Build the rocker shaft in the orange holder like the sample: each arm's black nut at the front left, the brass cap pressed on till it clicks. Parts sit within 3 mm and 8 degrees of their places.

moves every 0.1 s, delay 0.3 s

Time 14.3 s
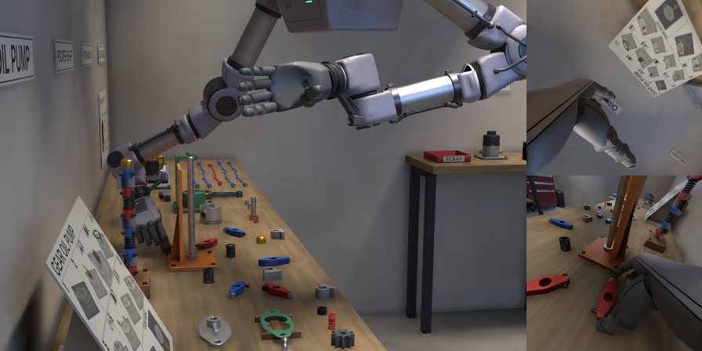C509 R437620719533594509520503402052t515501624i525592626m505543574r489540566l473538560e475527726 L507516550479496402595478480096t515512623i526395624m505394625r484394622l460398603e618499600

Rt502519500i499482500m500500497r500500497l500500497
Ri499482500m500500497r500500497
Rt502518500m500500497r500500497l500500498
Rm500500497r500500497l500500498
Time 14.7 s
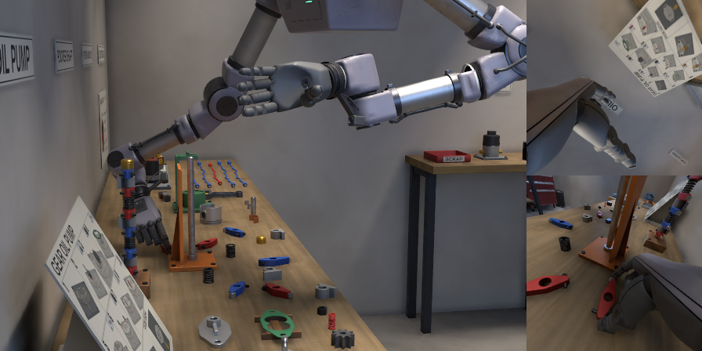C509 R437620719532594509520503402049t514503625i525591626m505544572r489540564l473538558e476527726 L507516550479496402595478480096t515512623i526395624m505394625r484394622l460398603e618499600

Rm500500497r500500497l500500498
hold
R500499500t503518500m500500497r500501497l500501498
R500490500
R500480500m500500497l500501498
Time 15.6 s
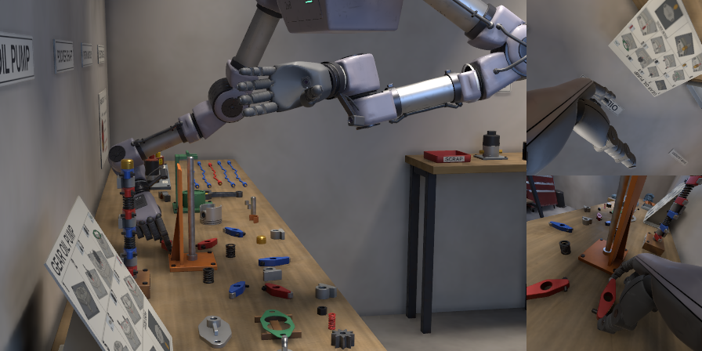C509 R437616719532594509520503402049t514503625i525591626m505544565r488541557l473539553e480528729 L507516550479496402595478480096t515512623i526395624m505394625r484394622l460398603e618499600

R512493533518518494500
R512495535519518494500
R513496534518516495500
R510496530516514497500
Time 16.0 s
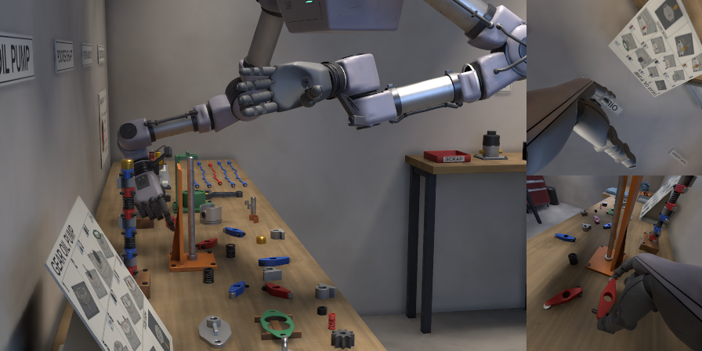C509 R440604728539590518506517402050t514503625i525591626m505545563r488542556l472540551e492527743 L507516550479496402595478480096t515512623i526395624m505394625r484394622l460398603e618499600

R508498522512510498500
R505498515508507498500
R503499507
hold
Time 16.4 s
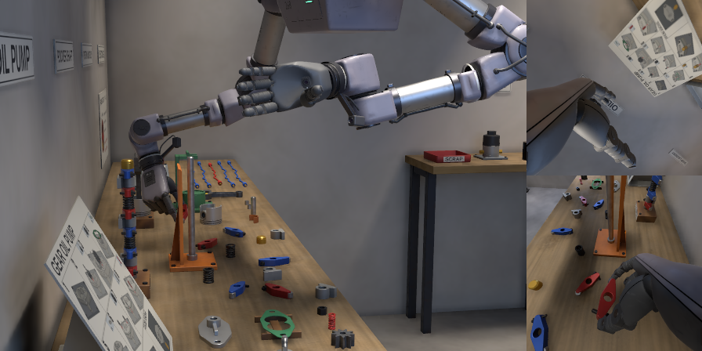C509 R445602742550581530486541410050t514503625i525591626m505545562r488543555l472540551e497524750 L507516550479496402595478480096t515512623i526395624m505394625r484394622l460398603e618499600

R500500500
hold
B499500500
B493504504
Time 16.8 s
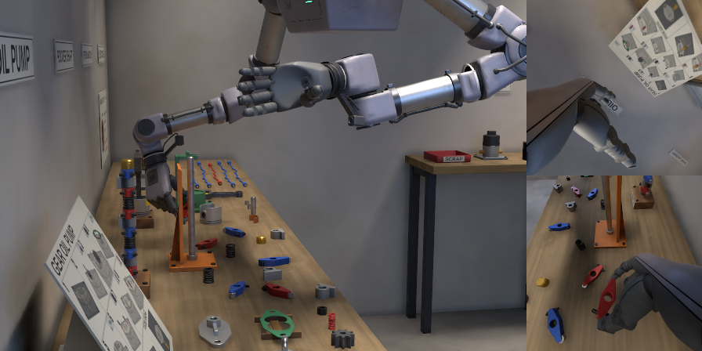C509 R447602744552579531483546413050t514503625i525591626m505545562r488543555l472540551e497523751 L507516550479496402595478480096t515512623i526395624m505394625r484394622l460398603e618499600

B482511511
B469520519
B459526525
B452530529
B448532532
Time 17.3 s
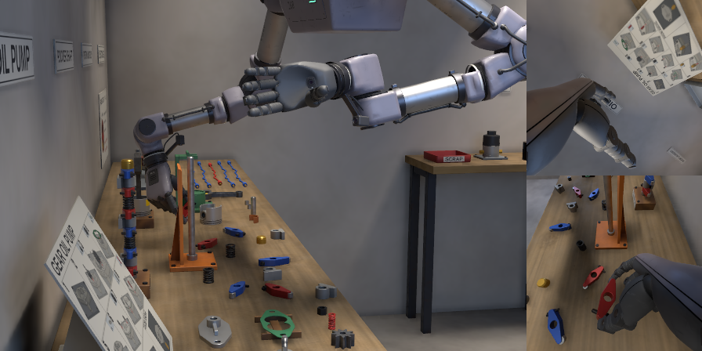C509 R450601741552579532485546412050t514503625i525591626m505545562r488543555l472540551e502523748 L514516548481496402596478482096t515512623i526395624m505394625r484394622l460398603e628499601

B448532532
Rt504518500i498482500 B453529529
B462524524
B473517517
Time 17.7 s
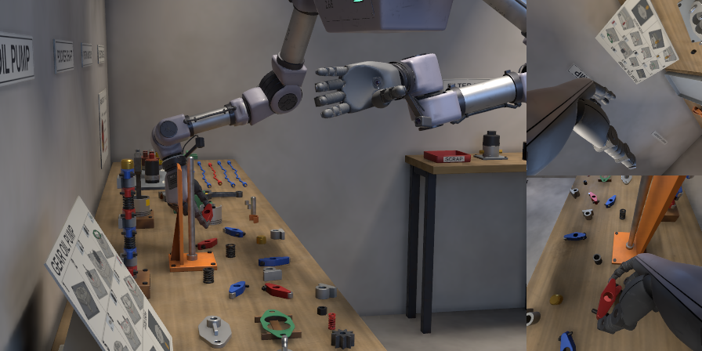C509 R467602728549579537493546411050t514503625i525591626m505545562r488543555l472540551e518523739 L547516541489496401597478490096t515512623i526395624m505394625r484394622l460398603e656499603

B486509509
hold
hold
hold
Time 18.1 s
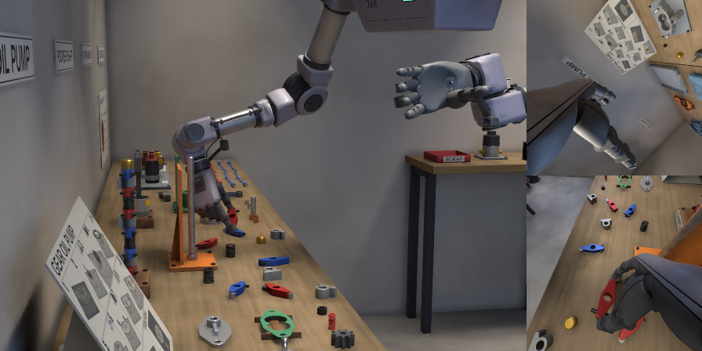C509 R480602719546579540499546411050t516503625i525591626m505545562r488543555l472540551e528523734 L572516538495496400597478496096t515512623i526395624m505394625r484394622l460398603e673499606

hold
hold
hold
R499498499501503502500
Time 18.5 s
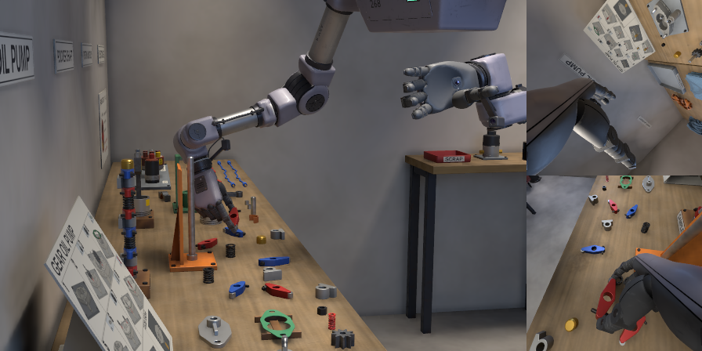C509 R479602719546579540498546411050t516503625i525591626m505545562r488543555l472540551e528523735 L572516538495496400597478496096t515512623i526395624m505394625r484394622l460398603e673499606

R499496497503508504500
R498492495506513507500
R497490493508517509500t501518500
R497488492508521511500
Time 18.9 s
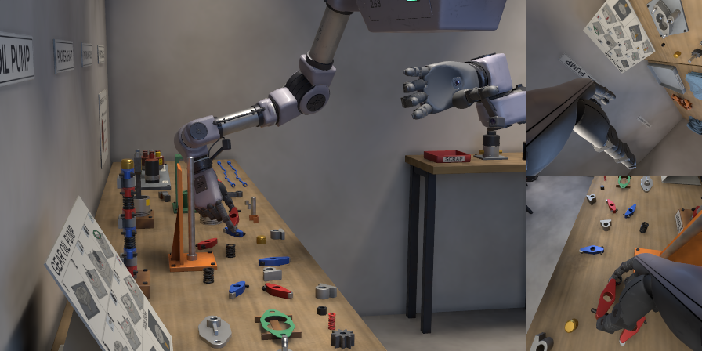C509 R479601719546580539495546412050t516503625i525591626m505545562r488543555l472540551e528523735 L572516538496496400597478496096t515512623i526395624m505394625r484394622l460398603e673499606

R497486492508524512500
R497485493508525512500
R497484492507525513500
R497483492506525513500
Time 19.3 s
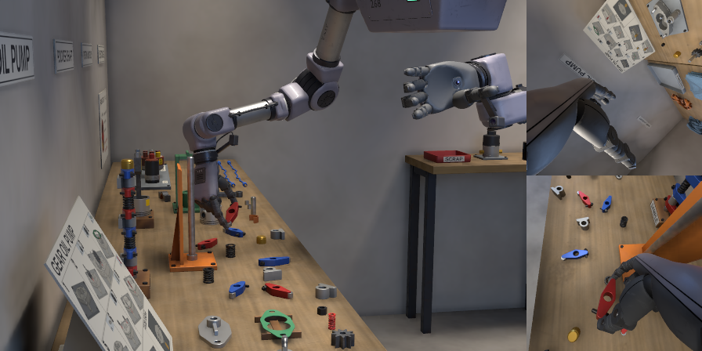C509 R478596715545582535460553425050t514503625i525591626m505545562r488543555l472540551e537520743 L572516538496496400597478496096t515512623i526395624m505394625r484394622l460398603e673499606

R498483493505525513500
R498483493504525512500
R498482493504526512500
R497482493503526512500
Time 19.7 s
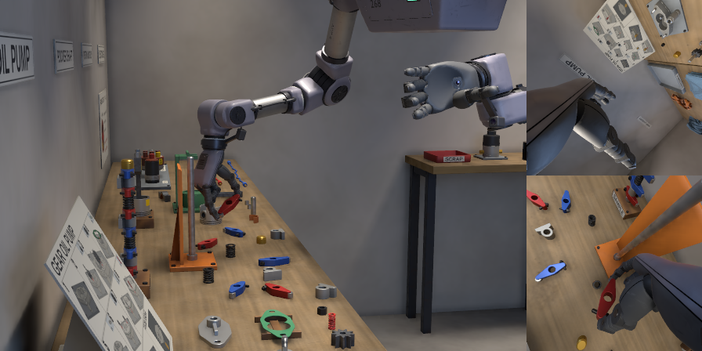C509 R476589712540587527428549451050t514503625i525591626m505545562r488543555l472540551e545518747 L572516538496496400597478496096t515512623i526395624m505394625r484394622l460398603e673499606

R498482493502526513500
R498481494501526512500
R498481493500526512500
R497481493500526512500
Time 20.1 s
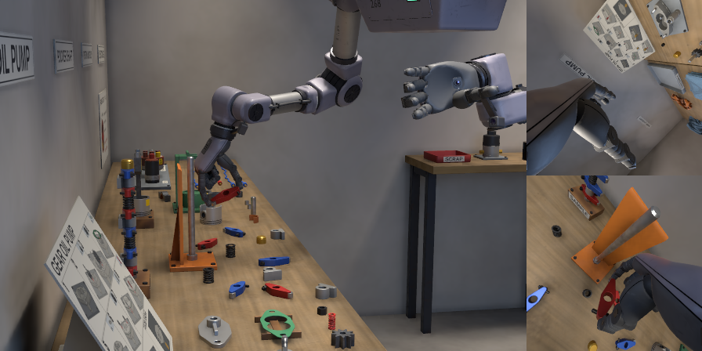C509 R475581708532593517407534485050t514503625i525591626m505545562r488543555l472540551e552520745 L572516538496496400597478497096t515512623i526395624m505394625r484394622l460398603e673499606

R498481493499526512500
R498481493498526511500
R498481493498526511500
R497481493497526511500t504518500
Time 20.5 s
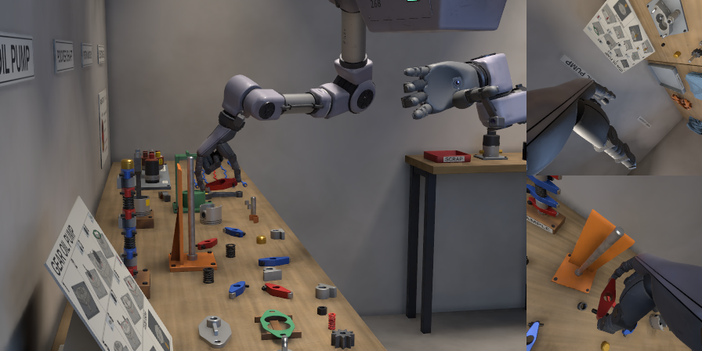C509 R474574706521597508403520517050t514503625i525591626m505545562r488543555l472540550e558523740 L572516538496496400597478497096t515512623i526395624m505394625r484394622l460398603e673499606

R497481493497526511500
R497481493496526510500
R497482492495526510500
R497482492495526511500
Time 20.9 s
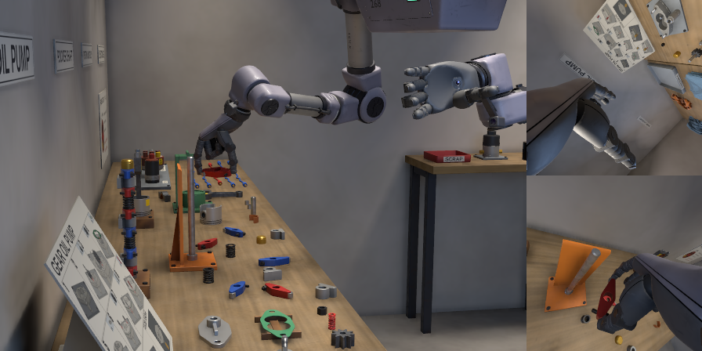C509 R472566702506600498415506552050t515503625i525591626m505545562r488543555l472540550e563529728 L572516538496496400597478497096t515512623i526395624m505394625r484394622l460398603e673499606

R496483491495526511500
R494484490494526510500
R493485490494525510500t501518500
R493487491494521509500
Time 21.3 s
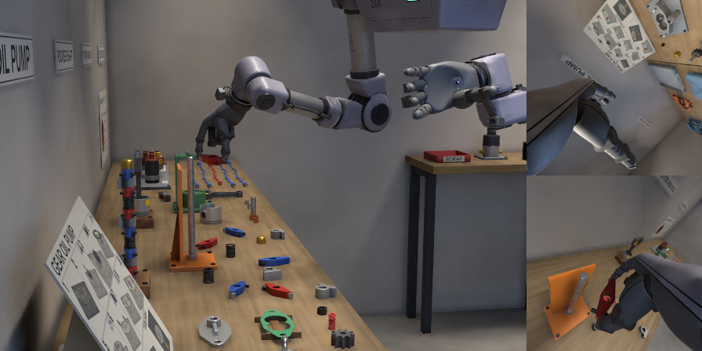C509 R470558699488599492440499580050t516503625i525591626m505545562r488543555l472540550e564533713 L572516538496496400597478497096t515512623i526395624m505394625r484394622l460398603e673499606

R495490492495517507500
R496493495497511504500
R497496497498506502500
R498499499499503501500
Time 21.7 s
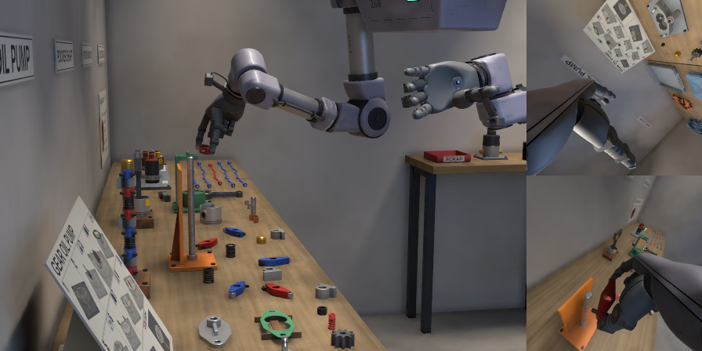C509 R466552694470595490474502596050t515503625i525591626m505545562r488543555l472540551e560536697 L572516538496496400597478497096t515512623i526395624m505394625r484394622l460398603e673499606

hold
R500500500
hold
hold
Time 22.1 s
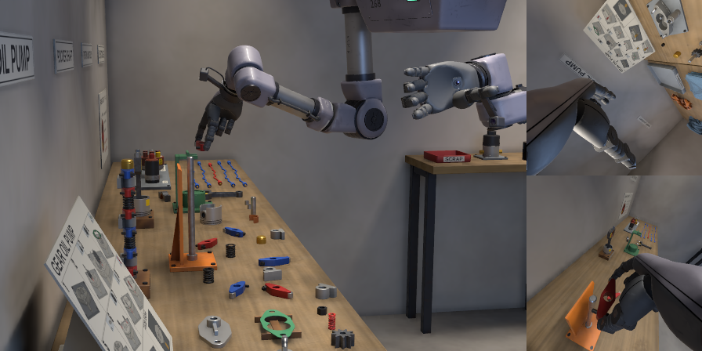C509 R465551694467594490480503598050t515503625i525591626m505545562r488543555l472540550e558537695 L572516538496496400597478496096t515512623i526395624m505394625r484394622l460398603e673499606

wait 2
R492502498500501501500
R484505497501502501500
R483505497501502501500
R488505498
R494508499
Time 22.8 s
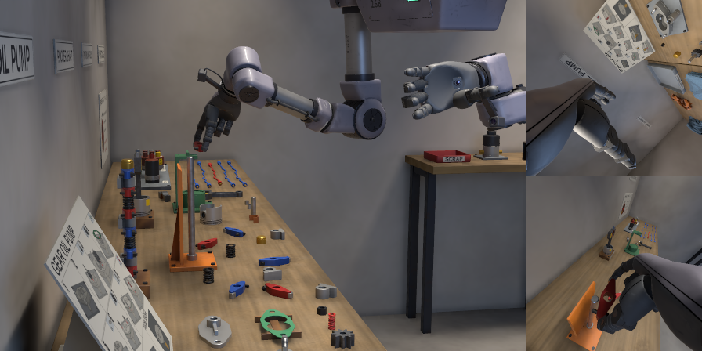C509 R463552693467594491480503598050t515503625i525591626m505545562r488543555l472540550e558537695 L572516538496496400597478496096t515512623i526395624m505394625r484394622l460398603e673499606

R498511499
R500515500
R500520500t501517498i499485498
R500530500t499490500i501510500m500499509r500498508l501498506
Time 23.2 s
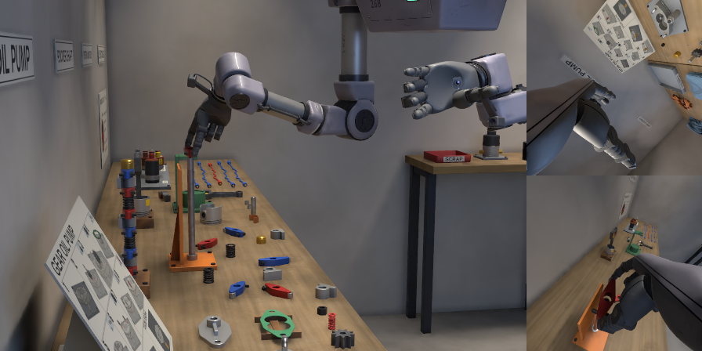C509 R459554692466594492482502598050t515503625i525591626m505545562r488543555l472540550e553537694 L572516538496496400597478496096t515512623i526395624m505394625r484394622l460398603e673499606

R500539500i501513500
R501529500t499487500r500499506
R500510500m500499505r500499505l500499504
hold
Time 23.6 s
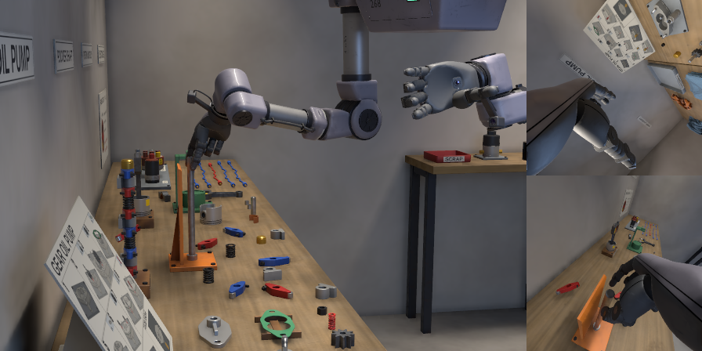C509 R459565692466594492482502598031t516515625i523579626m505544567r488541560l473539554e555537696 L572516538496496400597478496096t515512623i526395624m505394625r484394622l460398603e673499606

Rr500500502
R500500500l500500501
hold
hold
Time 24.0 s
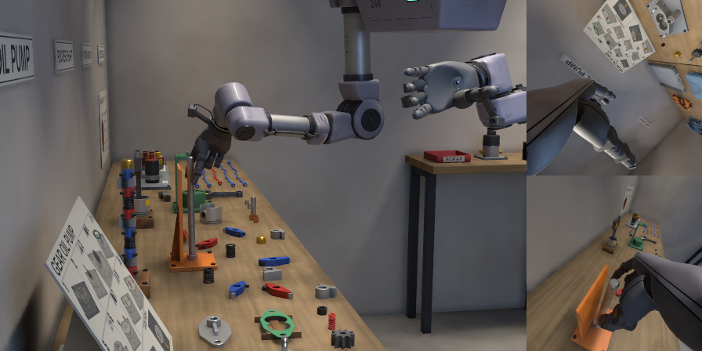C509 R459570692466594492482502598042t515507624i524586626m505543574r489540566l473537559e557537696 L572516538496496400597478496096t515512623i526395624m505394625r484394622l460398603e673499606

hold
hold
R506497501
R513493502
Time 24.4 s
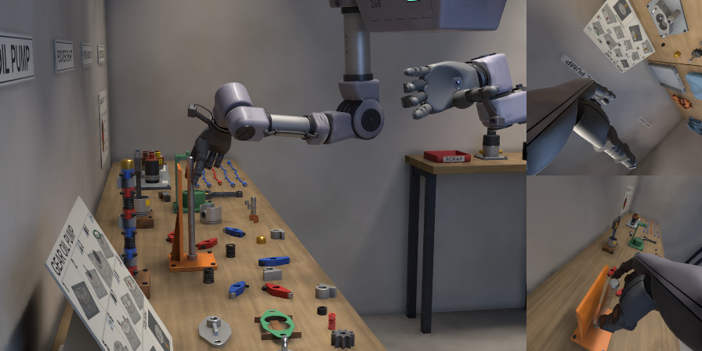C509 R459570692466594492482502598043t515507624i524586626m505543574r489540566l473537559e557537696 L572516538496496400597478496096t515512623i526395624m505394625r484394622l460398603e673499606

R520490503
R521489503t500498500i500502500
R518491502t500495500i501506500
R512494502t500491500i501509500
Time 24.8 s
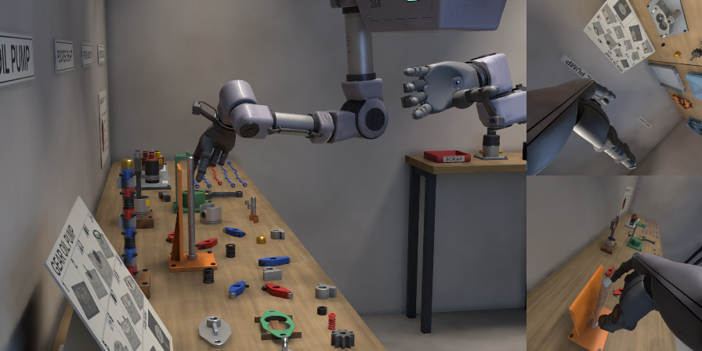C509 R463568693466594492482502598043t515507624i524586626m505543574r489540566l473537559e561536696 L572516538496496400597478496096t515512623i526395624m505394625r484394622l460398603e673499606

R506496501t500490500i501510500
Rt500492500i501507500
hold
hold
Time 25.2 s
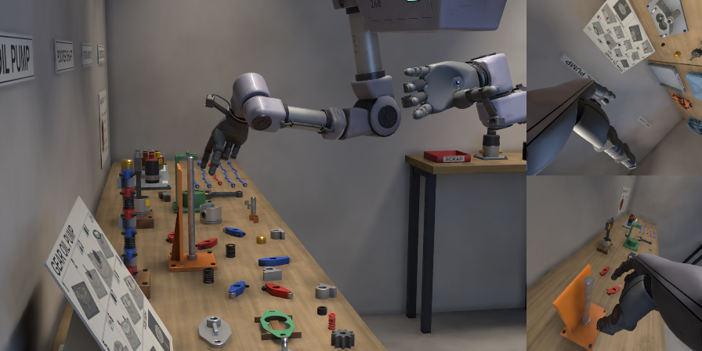C509 R469565694466594492481502598056t515498624i525595626m505543574r489540566l473537559e567535696 L572516538496496400597478497096t515512623i526395624m505394625r484394622l460398603e673499606

hold
hold
hold
R500501499
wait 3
B500501499
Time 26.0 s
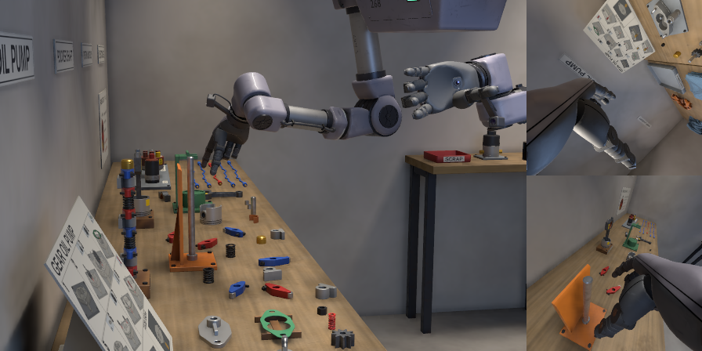C509 R469565694466594492482502598062t515494624i525599626m505543574r489540566l473537559e567535696 L572516538496496400597478496096t515512623i526395624m505394625r484394622l460398603e673499606

B501506491
B504515475
B507526457
B509535443
B510540435
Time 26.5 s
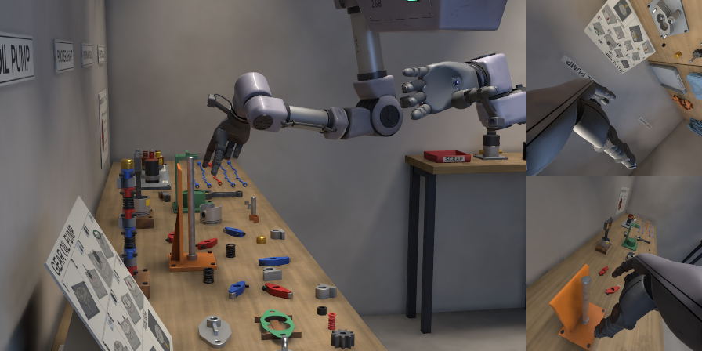C509 R470565694466594493483502599062t515494624i525599626m505543574r489540566l473537559e568535695 L570516537494496400597478495096t515512623i526395624m505394625r484394622l460398603e673499605

R500500499 B510541433
B510538438
B509532446
B506524460
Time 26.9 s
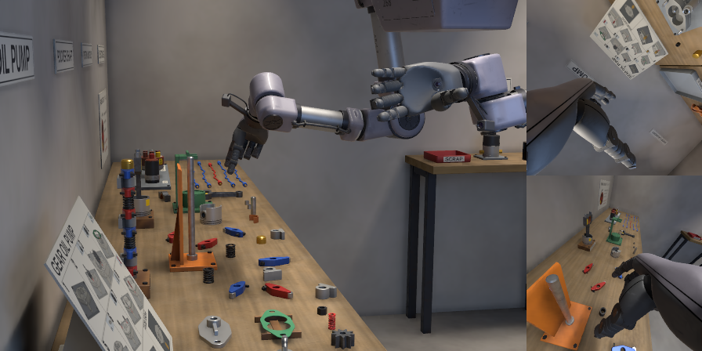C509 R485565698465594499502502600062t515494624i525599626m505543574r489540566l473537559e581535680 L552516524475496403595478476096t515512623i526395624m505394625r484394622l460398603e666499570

B503513477
hold
hold
hold
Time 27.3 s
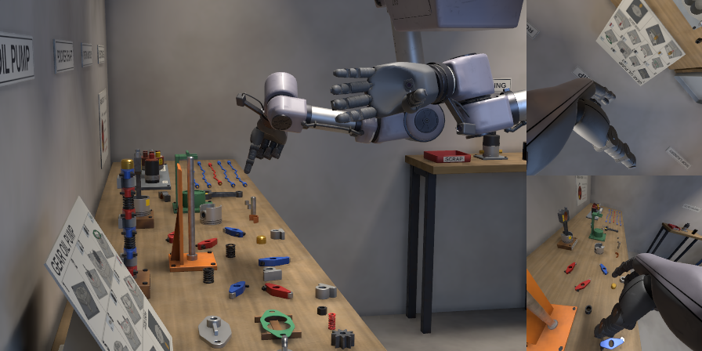C509 R494565699465594503514502599062t515494624i525599626m505543574r489540566l473537559e587535670 L540516518463496407591478465096t515512623i526395624m505394625r484394622l460398603e658499552

hold
hold
hold
R500502500 L500502500
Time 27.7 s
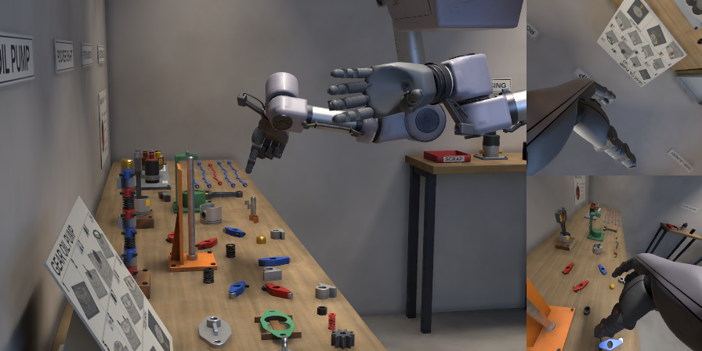C509 R494565699465594504515502599062t515494624i525599626m505543574r489540566l473537559e587535669 L540516519463496407591478465096t515512623i526395624m505394625r484394622l460398603e658499550

R500508500e500508500 L500507500e500508500
R500515500e500516500 L500515500e500516500
R500522500e500522500 L500523500e500522500
R500526500e501521500 L500527500e499522499
R500526500e501522500 L500525500e500522499
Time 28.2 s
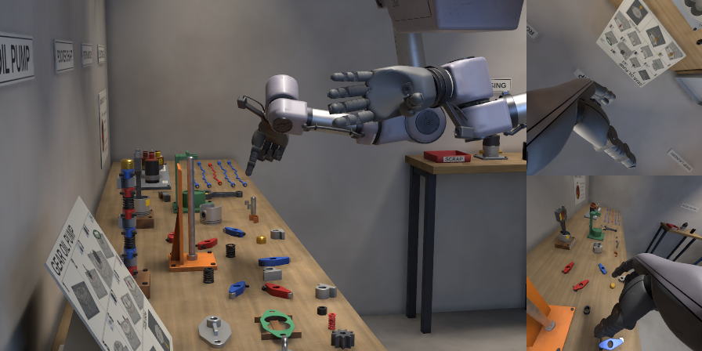C509 R494569699465594504515502599062t515494624i525599626m505543574r489540566l473537559e587539669 L540519519463496407591478465096t515512623i526395624m505394625r484394622l460398603e658502550

R500523500e500521500 L500522500e500521500
R500520500e500521500 L500520500e500521500
R500521500e500522500 L500522500e500522500
R500521500e500521500 L500521500e500521500
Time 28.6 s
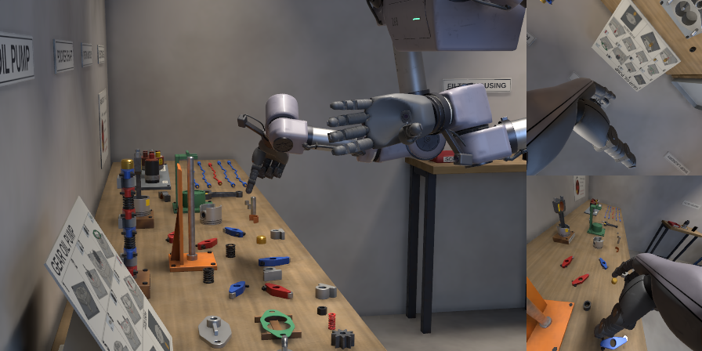C509 R494578699465594504515502599062t515494624i525599626m505543574r489540566l473537559e587545669 L540528519463496407591478465096t515512623i526395624m505394625r484394622l460398603e657509550

R500521500e500521500 L500521500e500521500
R500515500e499521500 L500515500e501520501
R500507500e499515499 L500507500e501513501
L500502500
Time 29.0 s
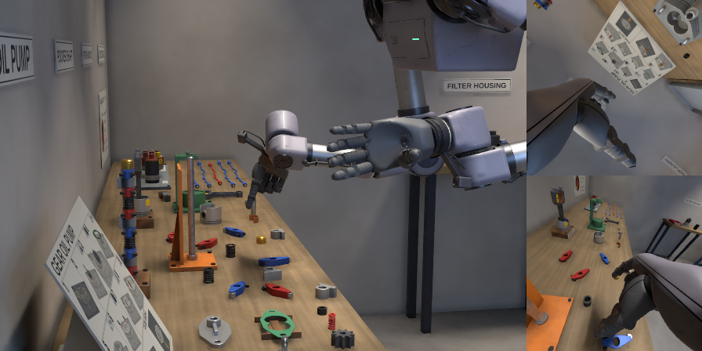C509 R494587699465594504515502599062t515494624i525599626m505543574r489540566l473537559e587554669 L540538519463496407591478465096t515512623i526395624m505394625r484394622l460398603e657518550

R500500500
hold
hold
R494503506501500502500
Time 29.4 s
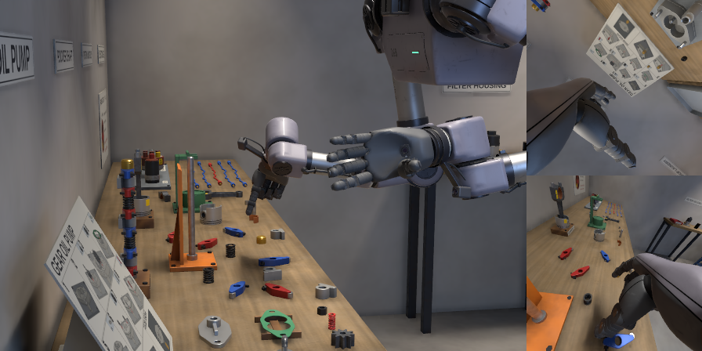C509 R494590699465594504515502599062t515494624i525599626m505543574r489540566l473537559e587561669 L540541519463496407591478465096t515512623i526395624m505394625r484394622l460398603e658524550

R486507513501500503500
R476510522502501506500
R469512529503501508500
R464515533503501509500
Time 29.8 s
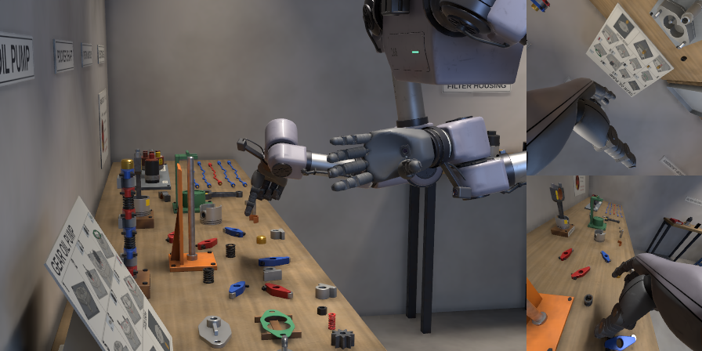C509 R492591701464593504515501599062t515494624i525599626m505543574r489540566l473537559e587560670 L540541519463496407591478465096t515512623i526395624m505394625r484394622l460398603e658524550

R461516537502501509500
R460516539502501509500
R461516540501502510500
R462516539501502510500
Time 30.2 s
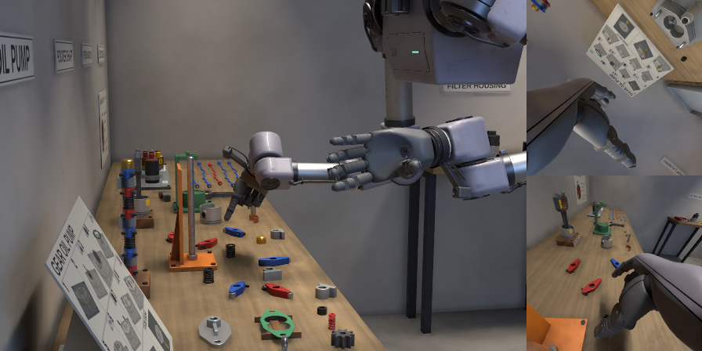C509 R476597715453588508516499599062t515494624i525599626m505543574r489540566l473537559e576561687 L540541519463496407591478465096t515512623i526395624m505394625r484394622l460398603e658524550

R461515539500502510500
R461514539499502510500
R462513539499502509500
R467512536499502508500
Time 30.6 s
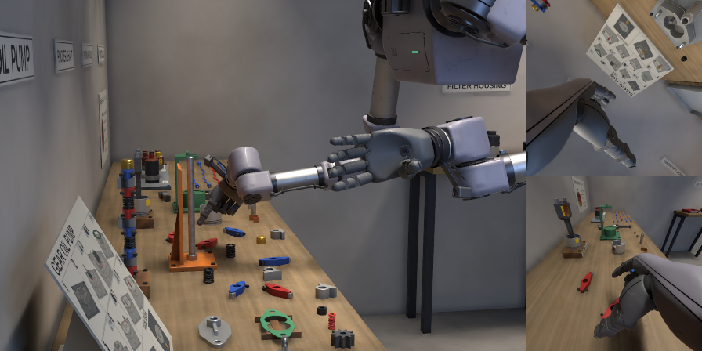C509 R461603730442581511519500598062t515494624i525599626m505543574r489540566l473537559e567559696 L540541519463496407591478465096t515512623i526395624m505394625r484394622l460398603e658524550

R472510531498501507500
R480507521498501505500
R487505513499501503500
R494502506
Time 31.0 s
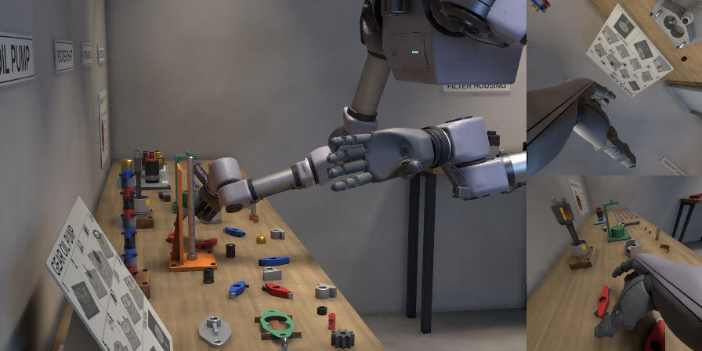C509 R446608746433573511521505598062t515494624i525599626m505543574r489540566l473537559e552555701 L540541519463496407591478465096t515512623i526395624m505394625r484394622l460398603e658524550

hold
hold
R500501499
hold
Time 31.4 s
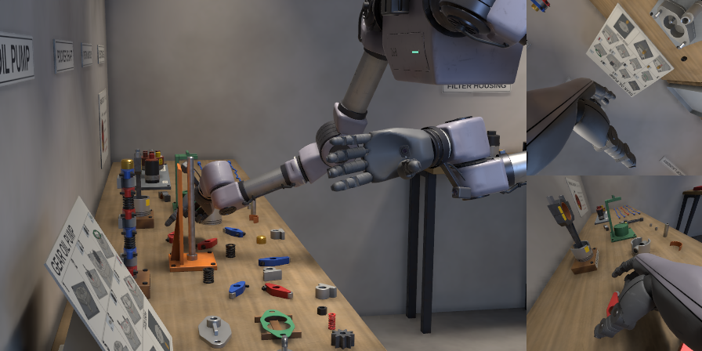C509 R441609752430571511522507597062t515494624i525599626m505543574r489540566l473537559e544553702 L540541519463496407591478465096t515512623i526395624m505394625r484394622l460398603e658524550

hold
hold
R500509499
R500518498
R500521497
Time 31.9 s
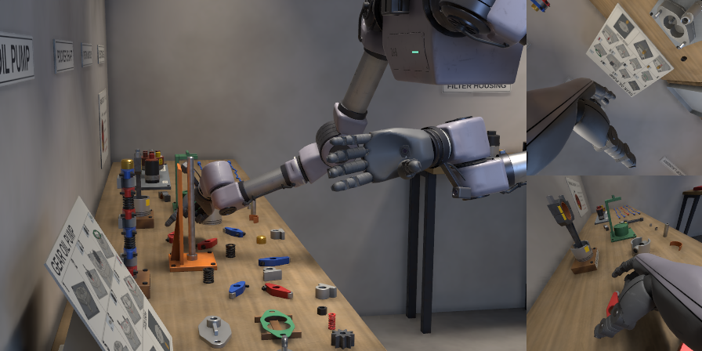C509 R441609751430571511522507597062t515494624i525599626m505543574r489540566l473537559e544553702 L540541519463496407591478465096t515512623i526395624m505394625r484394622l460398603e658524550

R500520498
R500517500
R500514500t500503500i500498500
R500508500t500506500i499495500
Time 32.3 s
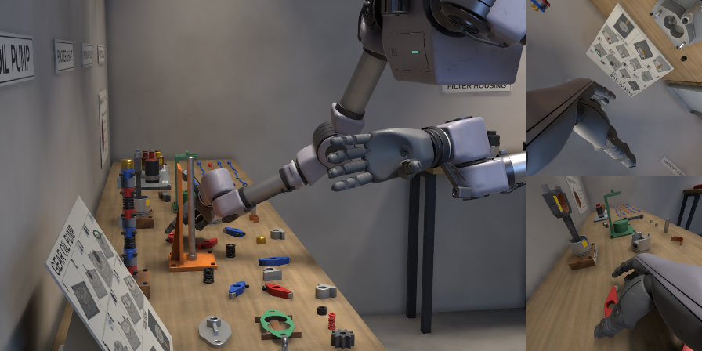C509 R441615751430571511522507597062t515494624i525599626m505543574r489540566l473537559e542553700 L540541519463496407591478465096t515512623i526395624m505394625r484394622l460398603e658524550

Rt500509500i499492500
Rt500505500i499491500
Ri500499500
Rt501507501i500495501m500500499
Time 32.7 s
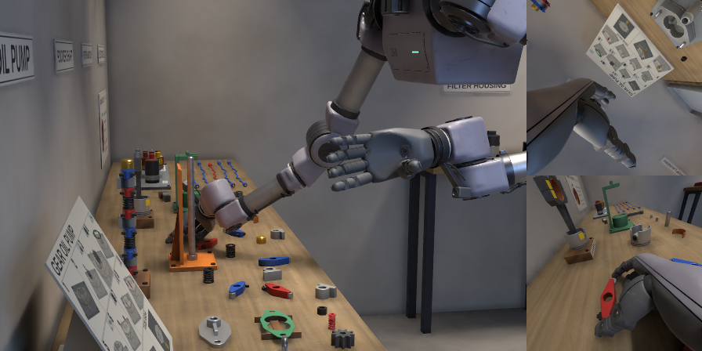C509 R441621751430571511522507597055t515498624i525595626m505543574r489540566l473537559e538552698 L540541519463496407591478465096t515512623i526395624m505394625r484394622l460398603e658524550

Rt501515501i499489501m500500497r500500497l500500498
Rt501519500i499482500
Rm500500497r500500497l500500497
Rt501518500i499482500m500500497r500500497
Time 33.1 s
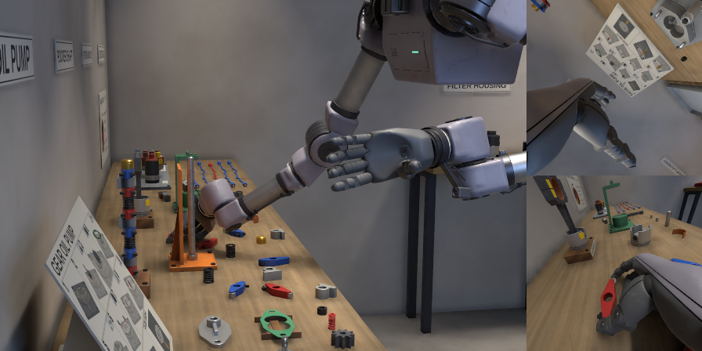C509 R441621751431571511522507597052t515501624i525592626m505543574r489540566l473537559e538552698 L540541519463496407591478465096t515512623i526395624m505394625r484394622l460398603e658524550

Rt501518500i499482500m500500497l500500498
Rm500500497r500500497l500500498
hold
R501499500m500500497r500501497l500501498
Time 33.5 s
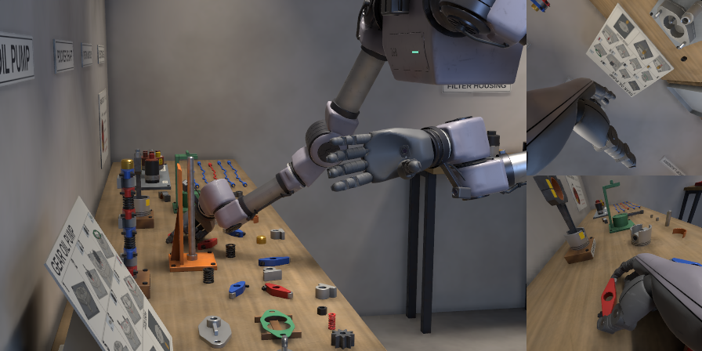C509 R441621750430571510522507597049t515503624i524590626m505543570r489540562l473537556e538552698 L540541519463496407591478465096t515512623i526395624m505394625r484394622l460398603e658524550

R501489500
R501477500m500500497r500501498l500501498
R504466499502498498500
R509465496504497494500m500501498r500501498l500501498
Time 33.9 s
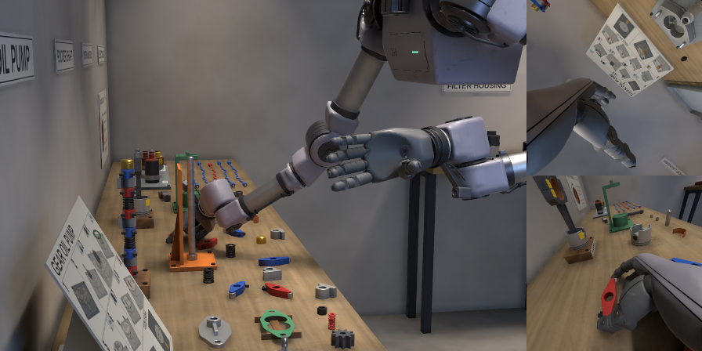C509 R441621750430571510522507597049t515503624i524590626m505543567r488541559l473538554e538552698 L540541519463496407591478465096t515512623i526395624m505394625r484394622l460398603e658524550

R517476492507494486500
R524489489510492479500
R528497487511490476500
R530499486511489475500
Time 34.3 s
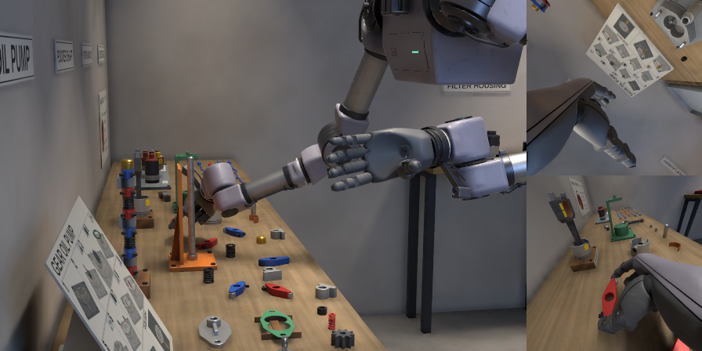C509 R443609750433573511520504598049t514503624i524591626m505544564r488542557l473539552e547553702 L540541519463496407591478465096t515512623i526395624m505394625r484394622l460398603e658524550

R531500486510488474500
R531501486509489474500
R531503486508489473500
R530504486507488474500
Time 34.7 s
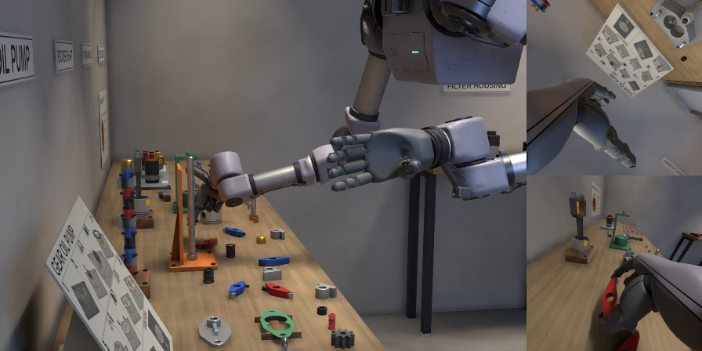C509 R455606745458589516504485599049t514503624i524591626m505544563r488542556l472539551e555555702 L540541519463496407591478465096t515512623i526395624m505394625r484394622l460398603e658524550

R530504485506488473500t504518500m500501500r500501500l500501500
R529506485505489473500
R527507483505490473500
R526508481504490472500
